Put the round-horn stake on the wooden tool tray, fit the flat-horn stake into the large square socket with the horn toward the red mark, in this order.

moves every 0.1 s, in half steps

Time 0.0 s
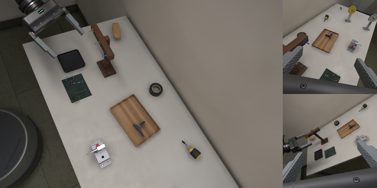C562 R431588266568549555542536417110e374571170 L465633354571551451440507420110e399611446

L500500500500500500478
L503504490497498503500
L508510477491492510500
L517522453480484521500
L528532429470476533500
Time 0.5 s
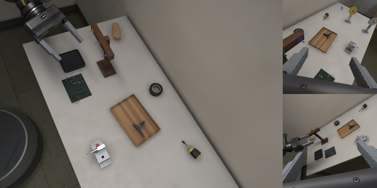C562 R431588266568549555542536416110e375571170 L467635349570553451446494416088e404612442

L535542410461468543500
L538546398457462551500
L539550396454456554500
L536550400456454554500
L534550406456452554500
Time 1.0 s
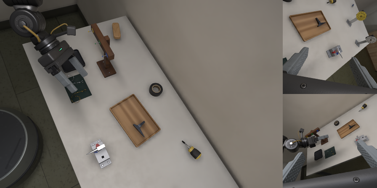C562 R431588266568549555542536416110e375571170 L476647325561563453487449415088e426617419

L530550411457452552500
L529550417457450552500
L525548422459448553500
L524546428459446553500
L522544434461446552500
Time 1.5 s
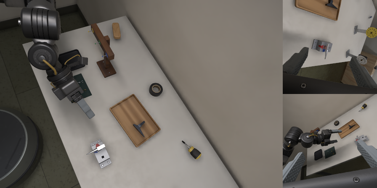C562 R431588265568549555542536416110e375571170 L482658306551572453546431445088e435624398

L519544437463446552500
L518544443463446552500
L515544446465444553500
L513542452467442553500
L510540455467442553500
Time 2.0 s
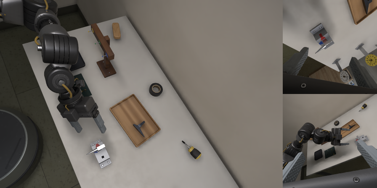C562 R431588266568549555542536416110e375571170 L486669292540578452588452495088e438630381

L509538461469442552500
L507538467472442550500
L506538471474444549500
L507538475478452542500
L506542477483464531500
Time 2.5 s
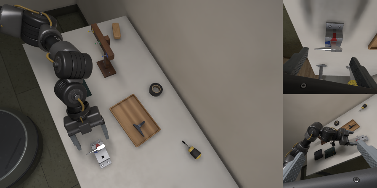C562 R431588265568549555542536417110e375571170 L488678285530582450591492542088e437636370

L508542479490476520500
L509540482495488511500
L508530486
L505522491500498500500
L502512494
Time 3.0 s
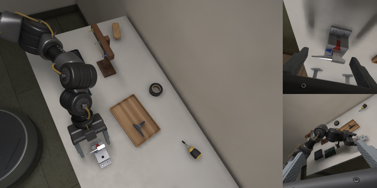C562 R431588265568549555542536417110e375571170 L490686281528582450587500549088e436639365

hold
hold
hold
L499496502500502500460
L497494503498502499460
L498494501498502499460
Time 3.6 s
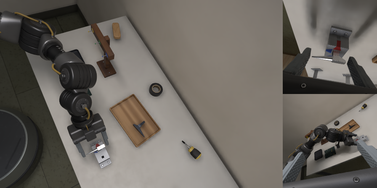C562 R431588265568549555542536417110e375571170 L489686281528582450587500549071e436640365

L498498501500500500460
L500500500500500500490
L500500500500500500490
L500500500500500500490
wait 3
L500496500
L500490500
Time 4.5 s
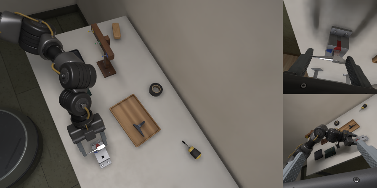C562 R431588266568549555542536417110e375571170 L489686281528582450587500549069e436640366

L500478500
L499468502501500498500
L503462505504504495500
L508462510509510490500
L518472524518520480500
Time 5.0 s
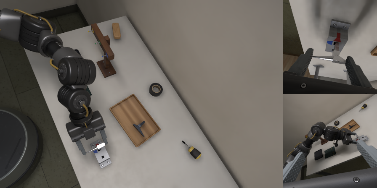C562 R431588265568549555542536417110e375571170 L490679282529582451589497546069e437636366

L526482534527530470500
L534500544537538462500
L538508550545544458500
L541514555551548458500
L541512555554550461500e508464508
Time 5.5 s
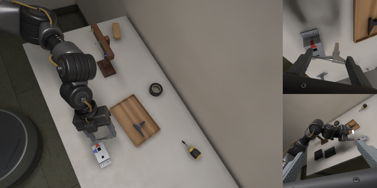C562 R431588266568549555542536417110e375571170 L498679292540585465591461510069e439629368

L541512555557550466500e509460498
L541512555560550471500e508458492
L542514553562548478500
L542512553563550482500
L540512550566550487500
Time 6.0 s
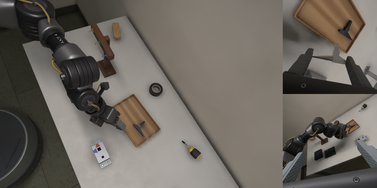C562 R431588266568549555542536417110e375571170 L508682305550586488573451452069e441619365

L538512550566548493500
L537514547567546498500
L535516545564544501500
L529516537555538505500
L523514529544530506500
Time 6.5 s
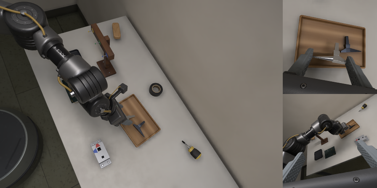C562 R431588265568549555542536417110e375571170 L517686316551585514545487412069e441614350

L514512518528518503500
L506510510514510502500
L501506504
L501502502502500501500
L500500500
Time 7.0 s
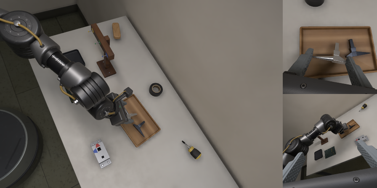C562 R431588266568549555542536417110e375571170 L519688319551584520537500407069e439615344

hold
hold
L500506500
L499514502
L498524499
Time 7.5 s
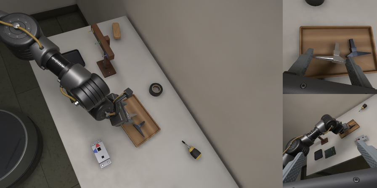C562 R431588266568549555542536417110e375571170 L519688319551584521538500407069e439615343

L496528499
L495530496
L495526496
L494520498
L496512499
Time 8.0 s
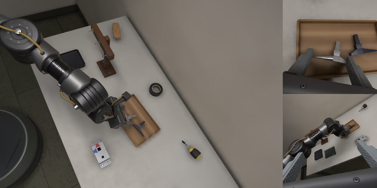C562 R431588266568549555542536417110e375571170 L518695318551583521538500407069e438619343

hold
L498504499
hold
hold
L500502500499502502512
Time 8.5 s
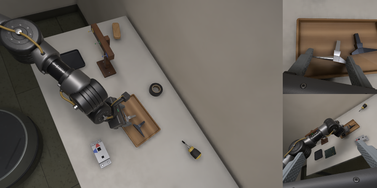C562 R431588266568549555542536417110e375571170 L517695318551583521538500407069e438620343

L500500500
hold
L500496500
L500490500
L499482496498502499500
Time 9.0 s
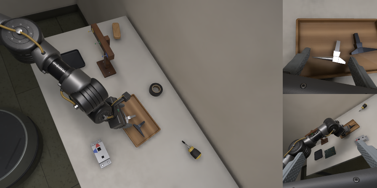C562 R431588265568549555542536417110e375571170 L518695318551584520537500407081e438619343

L504474478494514500500
L510470457487528501500
L516472428477548502500
L519478408469562500500
L520488404468566497500
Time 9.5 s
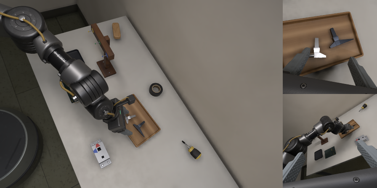C562 R431588265568549555542536417110e375571170 L520689306553585496511488401081e440615351

L517500414471560494500
L512514441479542494500
L507522467486526496500
L502522486
L499516496
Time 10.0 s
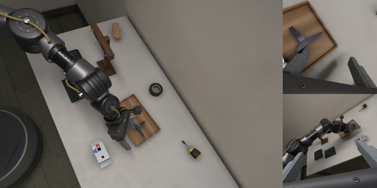C562 R431588265568549555542536417110e375571170 L523692293549581467480473406081e440620352

hold
hold
hold
L508500508
L514500516501500498500
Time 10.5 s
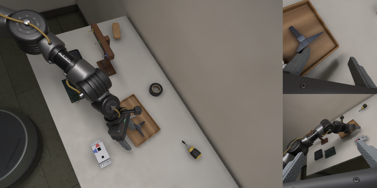C562 R431588266568549555542536417110e375571170 L523692294549580466480473406081e440620352

L518500524
L520498526499500498500
L520498526
L518496524
L511490513
